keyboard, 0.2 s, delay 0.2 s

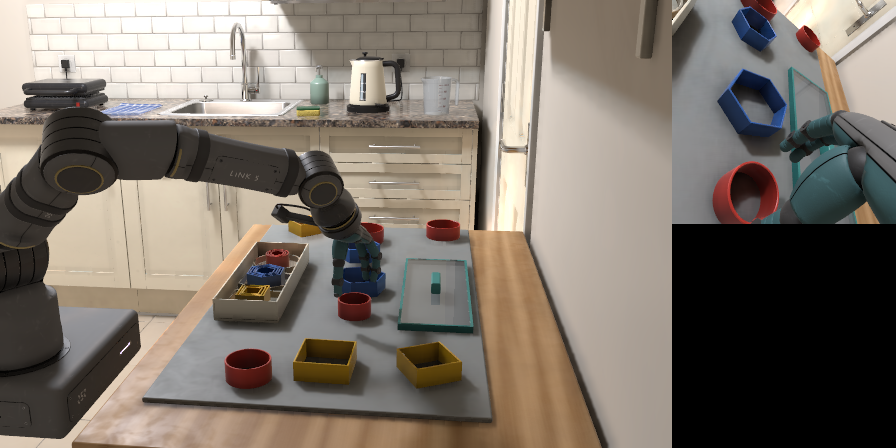R 23 422 1102, 0 100 0, 59 0 81, 72, tips 13 -3 104, 18 81 105, 4 81 106. Base. Camera 487, 0 28 96, 100 1 0

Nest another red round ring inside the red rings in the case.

> f12 x7 thumb 0 -1 0 index 0 2 0 middle 0 4 -1
